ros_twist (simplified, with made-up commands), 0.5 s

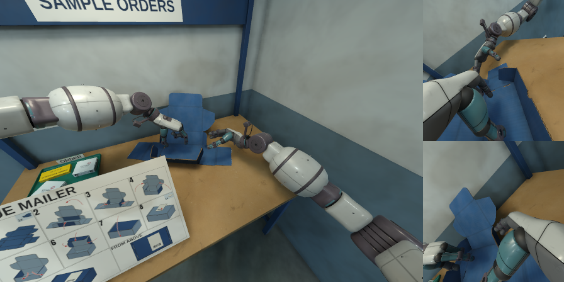R 791 36 97, -8 95 -30, 97 0 -26, 119, tips 22 -16 151, 30 132 152, 6 133 153. L 775 218 84, 1 -3 -100, -22 98 -3, 53, tips 23 -7 153, 22 -107 154, 8 -54 93. Base. Head 3 40. Camera 225 4 567, 77 4 -64, 5 -100 0

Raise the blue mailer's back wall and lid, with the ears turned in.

right_twist: {linear: {x: 0.059, y: 0.101, z: -0.030}, angular: {x: 0.02, y: 0.32, z: -0.05}}
right_gripper: {position: 0.119}
right_thumb: {thumb_x: 0.001, thumb_y: -0.018, thumb_z: -0.011}
right_index: {index_x: 0.000, index_y: 0.018, index_z: -0.013}
right_middle: {middle_x: 0.000, middle_y: 0.019, middle_z: -0.014}
left_twist: {linear: {x: 0.003, y: -0.021, z: -0.112}, angular: {x: 0.02, y: 0.00, z: -0.02}}
left_gripper: {position: 0.062}
left_thumb: {thumb_x: -0.004, thumb_y: 0.003, thumb_z: 0.000}
left_index: {index_x: 0.001, index_y: -0.003, index_z: 0.000}
left_middle: {middle_x: 0.000, middle_y: 0.000, middle_z: 0.000}
cmd_vel: {linear: {x: 0.000, y: 0.000}, angular: {z: 0.000}}
head: {pan: 0.00, tilt: 0.00}
